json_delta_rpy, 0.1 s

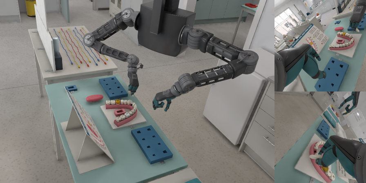R 236 -50 113, 20 -15 -97, 55 83 -2, 6, tips 16 31 124, 16 60 126, 7 45 64, -10 43 57. L 414 271 243, 1 -1 -100, -50 86 -1, 28, tips 15 -17 125, 15 -77 125, 7 -44 74, -10 -40 66. Base. Camera 1443 749 1082, -71 -44 -55, -58 81 9

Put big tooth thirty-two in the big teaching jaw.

{"right": {"position": {"x": 4.8, "y": 5.8, "z": 2.6}, "rotation": {"roll": -2.9, "pitch": -3.4, "yaw": -5.7}, "grip": 0.00}}
